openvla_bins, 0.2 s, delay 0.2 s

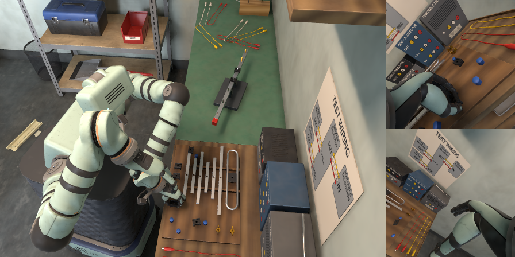R -92 129 787, 0 65 76, 95 23 -20, 81, tips 13 -10 103, 18 89 104, 3 90 105. L -72 282 1219, 0 66 76, -100 -4 3, 23, tips 13 -21 104, 19 -56 106, 3 -57 105. Base. Camera 1134, -1 -65 -76

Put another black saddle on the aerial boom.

128 128 128 128 128 128 255 128 128 128 128 128 128 128 128 128 143 102 131 129 131 131 25 128 128 128 128 128 128 128 128 128 128 128 128
